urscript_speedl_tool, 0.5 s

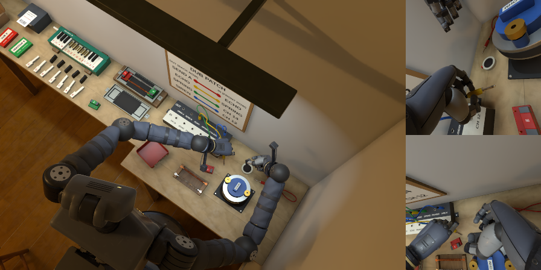R 226 1454 460, -77 60 24, 63 63 45, 13, tips 18 27 107, 18 66 108, 7 43 74, -10 40 66, -21 39 60. L 128 1571 522, 8 99 15, -100 8 -1, 1, tips 18 -35 106, 19 -57 108, 7 -45 63, -10 -42 56, -22 -42 51. Base. Camera 1647, 2 93 37, 100 -2 0

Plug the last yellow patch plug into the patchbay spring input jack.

speedl(in_tool([0.000, 0.000, 0.000, 0.00, 0.00, 0.00]), a=5) # right
rq_move(220) # right
set_thumb([0.000, 0.000, 0.000]) # right
set_index([0.000, 0.000, 0.000]) # right
set_middle([0.000, 0.000, 0.000]) # right
set_ring([0.000, 0.000, 0.000]) # right
set_little([0.000, 0.000, 0.000]) # right
speedl(in_tool([-0.042, 0.024, -0.104, 0.34, -0.50, 0.41]), a=5) # left
rq_move(255) # left
set_thumb([0.000, 0.000, 0.000]) # left
set_index([0.000, 0.000, 0.000]) # left
set_middle([0.000, 0.000, 0.000]) # left
set_ring([0.000, 0.000, 0.000]) # left
set_little([0.000, 0.000, 0.000]) # left
set_base([0.000, 0.000, 0.000])
